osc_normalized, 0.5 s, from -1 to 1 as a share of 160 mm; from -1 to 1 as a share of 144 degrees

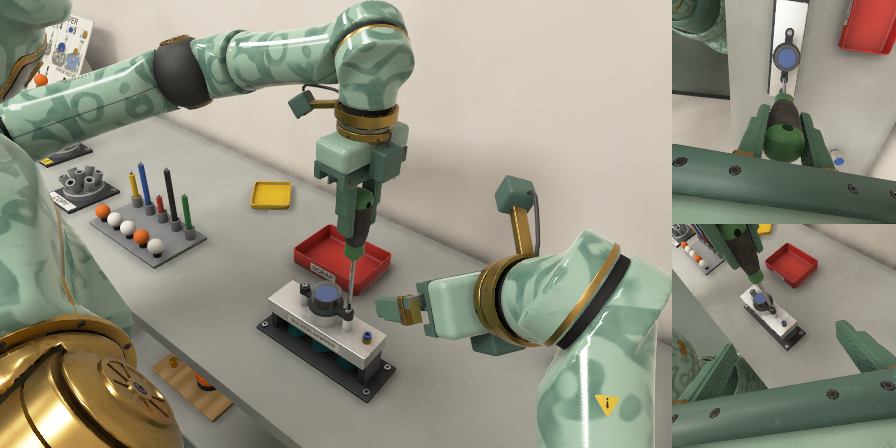R 418 -259 270, 29 69 -66, 92 -39 0, 110. L 444 -109 276, 1 1 -100, 100 8 1, 32. Base. Camera 80 -455 614, 57 60 -57, 75 -66 5

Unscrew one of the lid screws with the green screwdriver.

[0.000, 0.000, 0.000, 0.000, 0.000, 0.000, -1.00, 0.001, 0.001, 0.047, 0.002, 0.001, -0.229, 1.00, 0.000, 0.000, 0.000]
